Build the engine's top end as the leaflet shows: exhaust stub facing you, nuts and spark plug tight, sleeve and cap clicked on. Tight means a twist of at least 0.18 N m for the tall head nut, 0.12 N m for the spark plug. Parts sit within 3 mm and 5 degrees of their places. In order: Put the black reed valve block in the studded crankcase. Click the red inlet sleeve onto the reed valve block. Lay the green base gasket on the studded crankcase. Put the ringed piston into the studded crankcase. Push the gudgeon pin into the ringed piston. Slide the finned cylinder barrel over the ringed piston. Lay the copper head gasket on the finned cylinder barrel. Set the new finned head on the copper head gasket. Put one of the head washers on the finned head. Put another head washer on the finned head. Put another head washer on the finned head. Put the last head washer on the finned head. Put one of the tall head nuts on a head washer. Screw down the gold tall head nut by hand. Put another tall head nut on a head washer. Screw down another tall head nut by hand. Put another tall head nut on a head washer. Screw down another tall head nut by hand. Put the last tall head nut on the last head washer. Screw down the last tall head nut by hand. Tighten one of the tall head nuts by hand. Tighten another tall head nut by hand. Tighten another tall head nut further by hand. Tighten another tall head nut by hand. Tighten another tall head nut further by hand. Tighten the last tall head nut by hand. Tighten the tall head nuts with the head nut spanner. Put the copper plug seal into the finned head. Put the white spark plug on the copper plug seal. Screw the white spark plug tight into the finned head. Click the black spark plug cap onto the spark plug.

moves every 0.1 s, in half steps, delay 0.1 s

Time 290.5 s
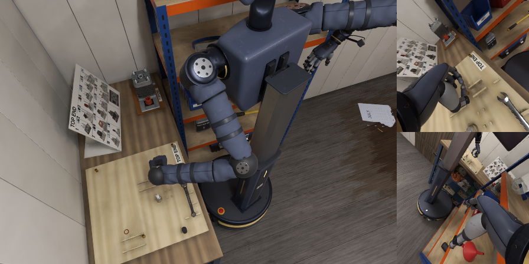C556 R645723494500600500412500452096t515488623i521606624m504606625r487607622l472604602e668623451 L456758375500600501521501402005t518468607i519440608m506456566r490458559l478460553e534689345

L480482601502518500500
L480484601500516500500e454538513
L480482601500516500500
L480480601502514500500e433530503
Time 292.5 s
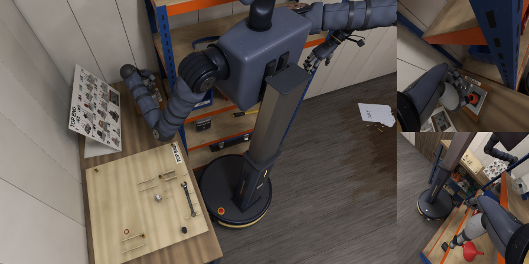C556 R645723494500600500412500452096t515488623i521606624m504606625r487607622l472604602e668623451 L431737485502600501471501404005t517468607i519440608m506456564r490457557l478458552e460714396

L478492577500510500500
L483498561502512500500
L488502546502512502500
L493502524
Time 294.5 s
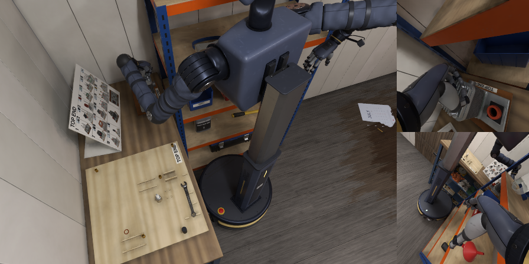C556 R645723494500600500412500452096t515488623i521606624m504606625r487607622l472604602e668623451 L425741502501600501461501408006t518468607i519440608m506455563r490457556l478458551e453709416

hold
hold
hold
hold
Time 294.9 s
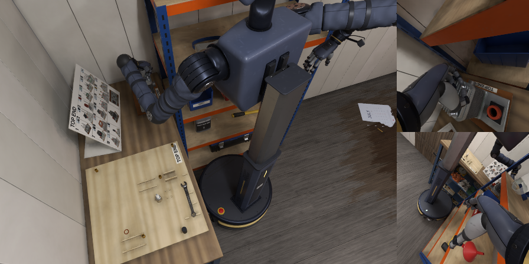C556 R645723494500600500412500452096t515488623i521606624m504606625r487607622l472604602e668623451 L425741502501600501461501408006t518468607i519440608m506455563r490457556l478458551e453709416

hold
Lt500498499i500502499
Lt501500500i500501500
Lt500502500i500498500
Lt500503500i500497500
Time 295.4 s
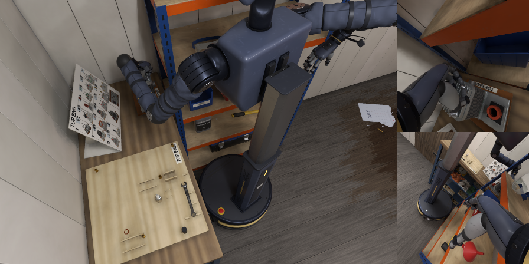C556 R645723494500600500412500452096t515488623i521606624m504606625r487607622l472604602e668623451 L425741502501600501461501408006t518468607i519440608m506455563r490457556l478458551e453709416

L500500500t500505501i500495500
Lt499505500i499493500m500501504r500501502l500501501
Li499494500m500502507r500502506l501503503
Lt499501499m500502508r500501504l500501503
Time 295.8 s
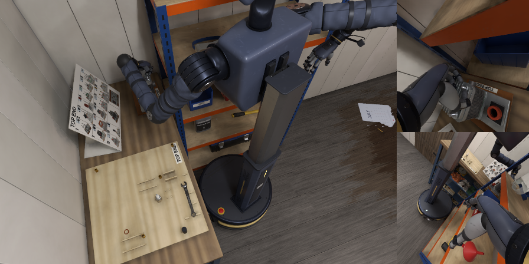C556 R645723494500600500412500452096t515488623i521606624m504606625r487607622l472604602e668623451 L425741503501600501461501408013t518473607i518435608m506455564r490457557l478458552e453709416

Li499499500m500500506l501501506
Lm500500504r500500502
L500482500
L500452498r500500502l500500502
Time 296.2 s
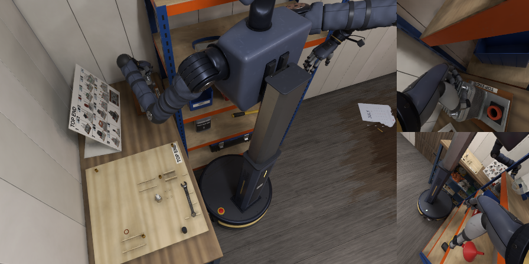C556 R645723494500600500412500452096t515488623i521606624m504606625r487607622l472604602e668623451 L425741502501600501461501408015t517475607i517432608m506457573r490458562l479461558e453709416

L502446491500492500500r500500502e498498498
L507470478500478500500
L512496460500468498500
L514510445500464500500m500500501r500501501
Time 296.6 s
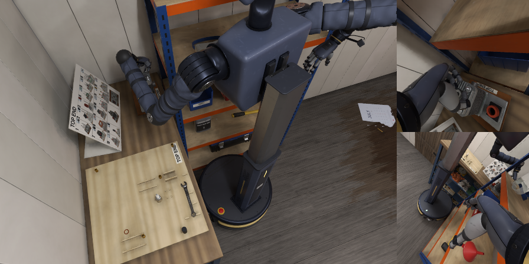C556 R645723494500600500412500452096t515488623i521606624m504606625r487607622l472604602e668623451 L426733499501600501471501404015t517475607i517432608m506457574r490459564l479461560e453709414

L516518437500462500500
L517520431500462500500r500501501
L518522426500464500500e562526429
L519524422500464500500e568522429
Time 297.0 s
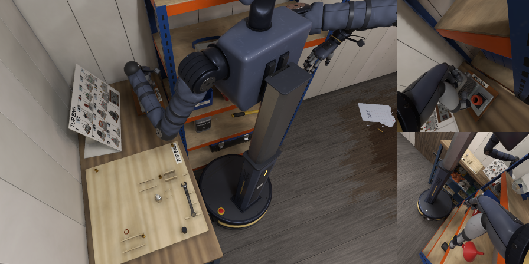C556 R645723494500600500412500452096t515488623i521606624m504606625r487607622l472604602e668623451 L430736485500600502499502400015t517475607i517432608m506457574r490460565l479461560e463715399

L518524418498464500500e572514426
L517524414498464500500e576506427
L519524410500464500500e585502430
L520524407500464498500e589496433
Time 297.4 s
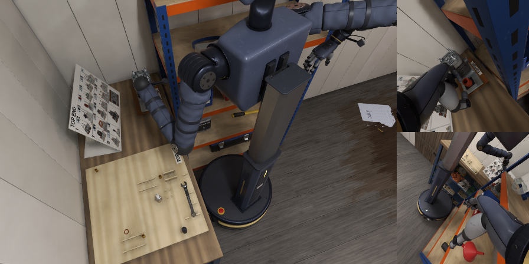C556 R645723494500600500412500452096t515488623i521606624m504606625r487607622l472604602e668623451 L434742467500600502527502404015t517475607i517432608m506457574r490460566l479461560e479719383

L522524407498464498500e590486435
L524526406498464500500e579470423
L528528407498464500500e572458412
L533528411498464500500e564446412
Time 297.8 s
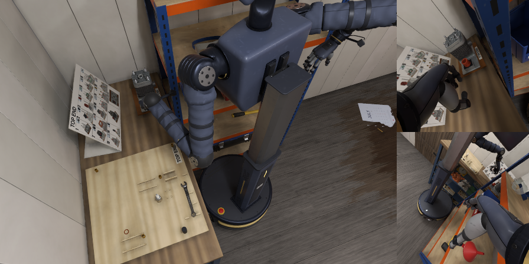C556 R645723494500600500412500452096t515488623i521606624m504606625r487607622l472604602e668623451 L440747446500600501552501415015t517475607i517432608m506457574r490460566l479461560e499716367

L539530417498464500500e562440418
L544534424498464500500e565438432
L549536434500464500500e571442453
L550538441500464500500e579450476
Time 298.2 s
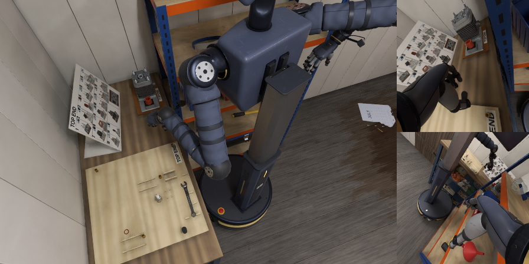C556 R645723494500600500412500452096t515488623i521606624m504606625r487607622l472604602e668624451 L449754429500600500573501432015t517475607i517432608m506457574r490460566l479461560e513703350

L549538452500466500500e577462495
L541534464500470500500e568476509
L529528475500474498500e553488517
L517520484498478498500e537496520
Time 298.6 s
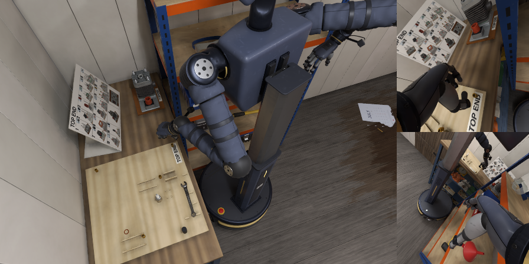C556 R646723494500600500412500452096t515488623i521606624m504606625r487607622l472604602e668624451 L458761419500600501588501452015t517475607i517432608m506457574r490460566l479461560e530694348

L508514492498486500500e524500515
L502508498500494500500e510502508
L500502500e503500503
hold
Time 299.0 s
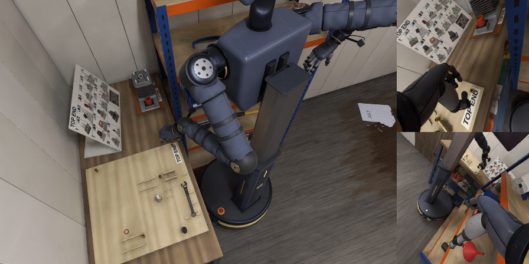C556 R645723494500600500412500452096t515488623i521606624m504606625r487607622l472604602e668624451 L460764418500600501592500460015t517475607i517432608m506457574r490460566l479461560e535694351

hold
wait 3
Lt500501501i500499502
Lt501506508i500491510m499499511
Lt502519517i501477517m498488533
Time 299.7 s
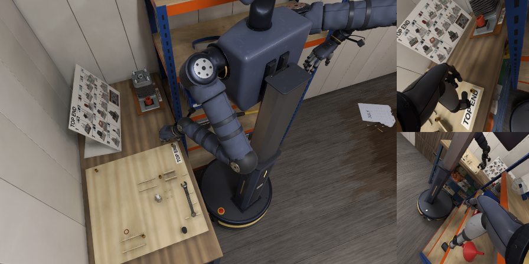C556 R645723494500600500412500452096t515488623i521606624m504606625r487607622l472604602e668623451 L460764418500600501592500460017t517475607i517430610m506457575r490460566l479461560e535694351

Lt501530515i505469513m499458546
Lt498529507i506478505m501445535
Lt497518500i506488499m502452515
Lm501474502
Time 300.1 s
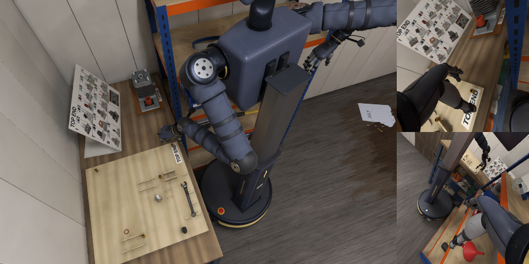C556 R645723494500600500412500452096t515488623i521606624m504606625r487607622l472604602e668623451 L460764418500600501592500460089t517508624i522397625m505410625r490460566l479461560e535694351

hold
Lm500497500
Lt499492501i500508500m500510500
Lt499489501i500512500m500512500
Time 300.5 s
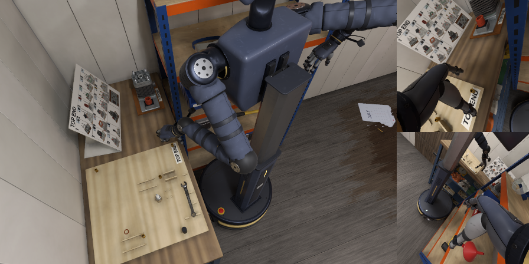C556 R645723494500600500412500452096t515488623i521606624m504606625r487607622l472604602e668623451 L460764418500600501592500460096t516511623i524396625m506394625r490460566l479461560e535694351

Lt500486501i500512500m500512500
Lt500488500i500512500m500512500
Lt500489500i500513500m500512500
Lt500488500i500512500m500512500
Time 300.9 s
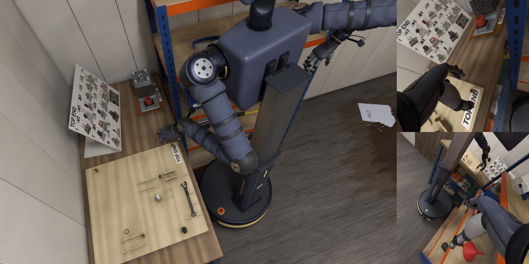C556 R645723494500600500412500452096t515488623i521606624m504606625r487607622l472604602e668623451 L460764418500600501592500460067t515495625i524414625m506412625r490460566l479461560e535694351

Lt500488500i500512500m500512500
Lt500490500i500511500m500512500
Lt500491500i500505500m500505500
Lt500497500i500503500m500505500
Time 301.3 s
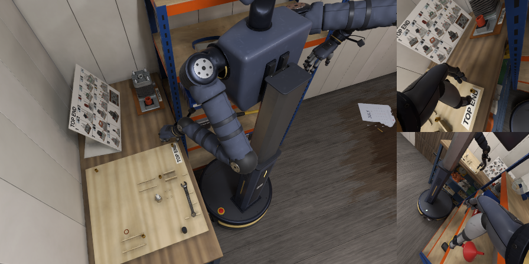C556 R645723494500600500412500452096t515488623i521606624m504606625r487607622l472604602e668623451 L460764418500600501592500460038t515481625i524429625m506427625r490460566l479461560e535694351

Lt500497500
Lt500496499i500503499m500503499
Lt501482495i499510498m500508497r500500498l500500498
Lt500495499i500502500m500503499r499500500l501500500
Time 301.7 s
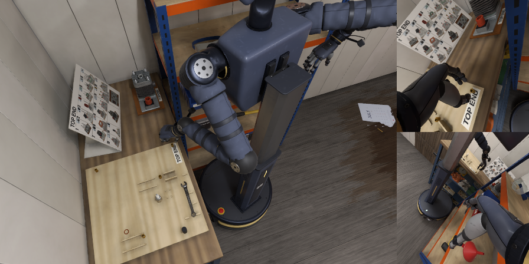C556 R645723494500600500412500452096t515488623i521606624m504606625r487607622l472604602e668623451 L460764418500600501592500460031t515477624i524431625m506430625r490460566l479461560e535694351

L500504500t501489497i499505499m500506498r500500498l500500498
L500512500t500509502i500495501m500496502r500500502l500500501e491502496
L500520500e486504493
L498522498e486504493
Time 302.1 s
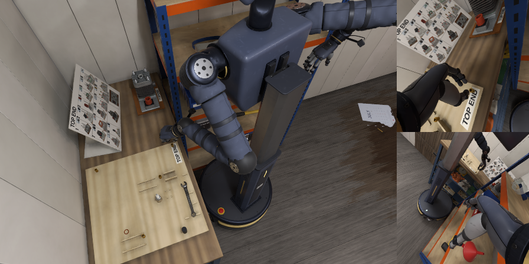C556 R645723494500600500412500452096t515488623i521606624m504606625r487607622l472604602e668623451 L460765418500600500592500460021t516470623i523434625m506434624r490460565l479461559e534694351

L498520498e487504495
L500520500498498500500e487504497
L500522500e487506497
L500520500e487504495
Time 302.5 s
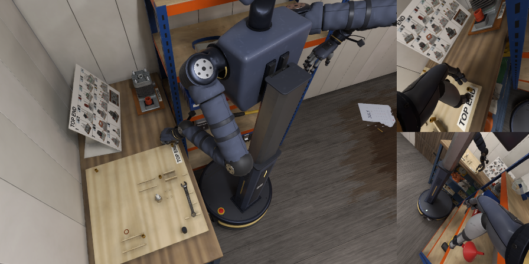C556 R645723494500600500412500452096t515488623i521606624m504606625r487607622l472604602e668623451 L460770418500600500592500461029t515476624i523431625m506431625r490460566l479461560e531695350

L500520500e487504495
L500522500e487504497
L500522500e487504497
L500520500e485504497
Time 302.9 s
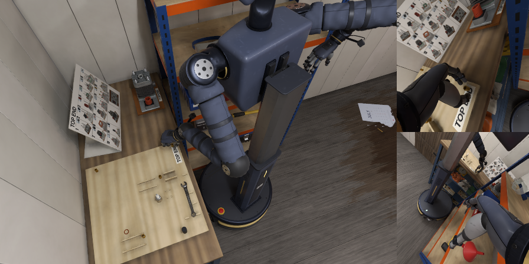C556 R645723494500600500412500452096t515488623i521606624m504606625r487607622l472604602e668623451 L460775418500600500592500461030t515476624i523431625m506431625r490460566l479461560e528696349

L500516500e489504496
Le496502499
hold
hold
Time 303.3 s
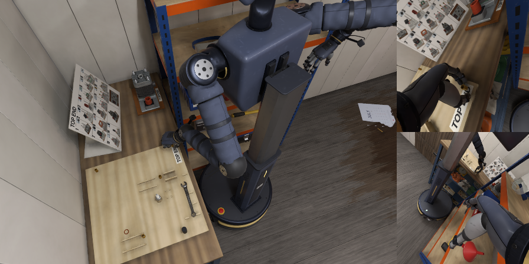C556 R645723494500600500412500452096t515488623i521606624m504606625r487607622l472604602e668623451 L460777418500600500592500461030t515476624i523431625m506431625r490460566l479461560e526697348

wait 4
Lt500496500i500504500m500505500
hold
Lt500496500i500505500m500505500
Lt500497500i500504500m500505500
Lt500497500i500504500m500505500
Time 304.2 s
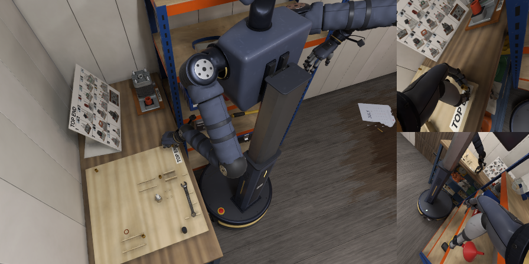C556 R645723494500600500412500452096t515488623i521606624m504606625r487607622l472604602e668623451 L460777418500600500592500461021t515472624i523436625m506436625r490460566l479461560e526697349

Lt499497500i500505500m500505500
Lt499497500i500505500m500505500
Lt500497500i500505500m500505500
Lt500497501i500505500m500505500
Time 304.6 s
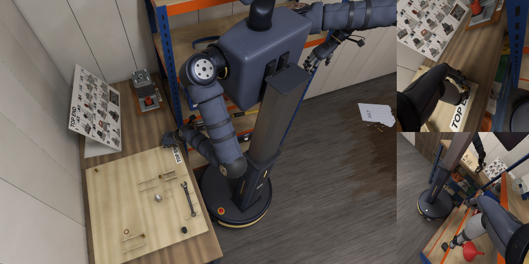C556 R645723494500600500412500452096t515488623i521606624m504606625r487607622l472604602e668623451 L460777418500600500592500461012t515468624i523441625m506442626r490460566l479461560e526697349

Lt500499501i500505500m500506500
Lt500497499i500502499m500502499r500500499
Lt501490496i499504498m500503497r500500498l500500498
Lt502483494i498506497m500505496r500500497l501500497
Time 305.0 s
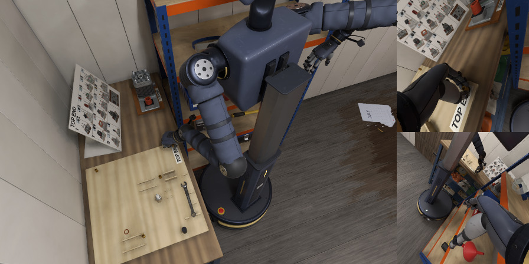C556 R645723494500600500412500452096t515488623i521606624m504606625r487607622l472604602e668623451 L460777418500600500592500461007t515468625i524445626m506447626r490460566l479461560e526697348

Lt502483494i498507497m500506496r500500497
Li498508497m500508496r500500497l501499497
L498498500r500500497
L498494500r500500497l500500498e490496492
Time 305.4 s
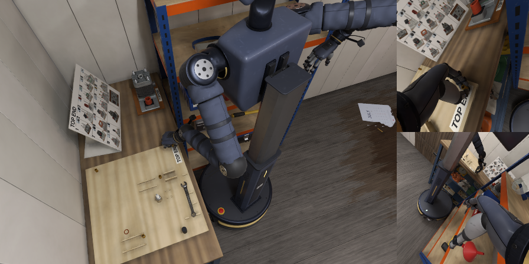C556 R645723494500600500412500452096t515488623i521606624m504606625r487607622l472604602e668623451 L460777418500600500592500461004t516464623i524445625m506446625r490460563l479460556e526697348

L500488500r500500497l500500498e489494488
L500484500
L498470500500502500500r500499497l500499498
L494446501
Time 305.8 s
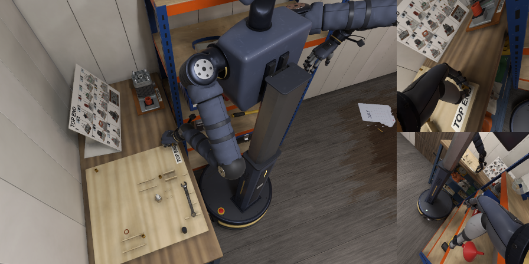C556 R645723494500600500412500452096t515488623i521606624m504606625r487607622l472604602e668624451 L460775418500600500592500461004t517464623i524444625m507446625r490460559l479460554e525696347

L482428502500510500500
L462418506500524500500r499499499l500499499
L445418512500532500500e370460441
L434424517500536500500e349452450
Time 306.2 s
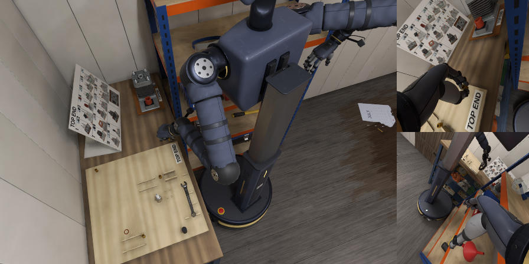C556 R646723494500600500412500452096t515488623i521606624m504606625r487607622l472604602e668623451 L456761418499600500588500453004t517464623i524444625m507446625r490459557l478459552e516691339

L427430521500536498500t500486495r500498499l500500499
L424432525500532498500
L423434532500528500500
L422438536500524500500e399466515
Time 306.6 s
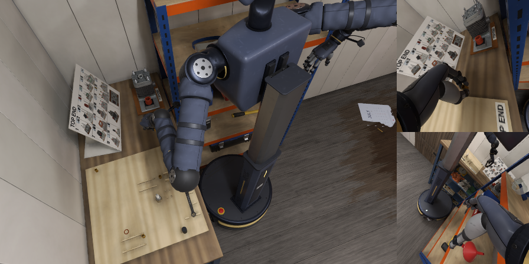C556 R645723494500600500412500452096t515488623i521606624m504606625r487607622l472604602e668623451 L440745422500600500573500431004t517464623i524444625m507446625r490457556l478458551e483679331

L421440540502516500500e422486526
L422442544502510500500e417482533
L423446550e409476541
L425450558500496500500e409474549
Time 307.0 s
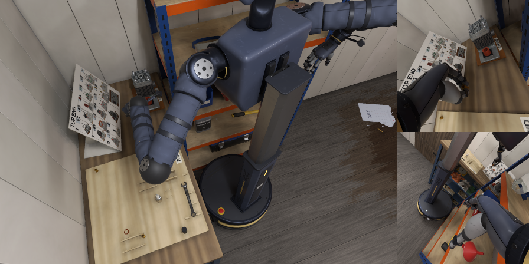C556 R646723494500600500412500452096t515488623i521606624m504606625r487607622l472604602e668623451 L423732431500600500563500422004t517464623i524444625m507446625r490457556l478458551e462673335

L435454564500488502500e412472557
L447462565500482502500e417466560
L457468563502478500500e424460562
L467474555502476500500e441472558
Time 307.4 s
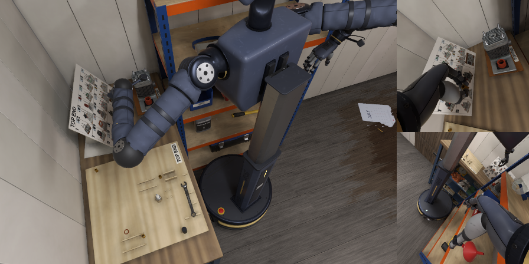C556 R645723494500600500412500452096t515488623i521606624m504606625r487607622l472604602e668624451 L410723442500600500567500426004t517464623i524444625m507446625r490457556l478458551e442666347

L475480545500476502500e469520552
L479484544500476502500e490568554
L485486553500474500500e495590571
L489488562500468500500t499486495
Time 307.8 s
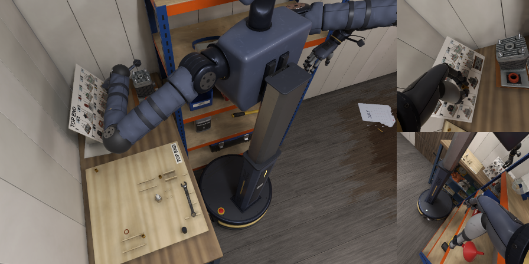C556 R645723494500600500412500452096t515488623i521606624m504606625r487607622l472604602e668624451 L402718455500600500580500441004t517464623i524444625m507446625r490457556l478458551e433669359

L496492564500464502500
L500496562500464502500
L505498558500464500500
L508500554500464500500
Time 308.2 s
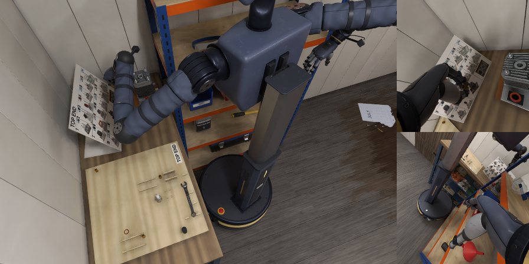C556 R645723494500600500412500452096t515488623i521606624m504606625r487607622l472604602e668623451 L401716466500600500592500460004t517464623i524444625m507446625r490457556l478458551e433686380

L510504551500464502500
L513508550500464502500
L516512552500464500500
L518516551500464500500
